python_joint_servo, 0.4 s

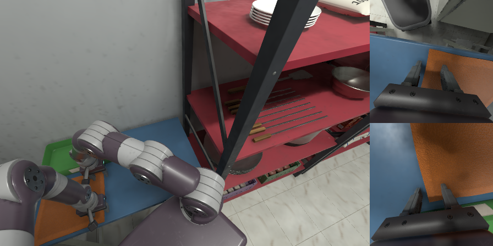R joints -23 66 5 70 4 36 45, 528 21 838, 2 5 -100, 42 91 6, 48. L joints -19 34 37 101 -26 9 20, 375 96 837, 3 6 -100, 42 90 7, 48. Torso joints 750. Base. Camera -1 -55 1622, 46 -46 -76, -71 -71 0
right.servo_j([-0.404, 1.160, 0.089, 1.227, 0.070, 0.624, 0.777])
right.gripper.move(0.048)
left.servo_j([-0.335, 0.587, 0.653, 1.755, -0.457, 0.151, 0.351])
left.gripper.move(0.048)
torso.move(0.750)
base.move(0.000, 0.000, 0.000)

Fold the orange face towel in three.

right.servo_j([-0.405, 1.188, 0.089, 1.203, 0.072, 0.619, 0.777])
right.gripper.move(0.036)
left.servo_j([-0.327, 0.608, 0.666, 1.732, -0.472, 0.137, 0.358])
left.gripper.move(0.036)
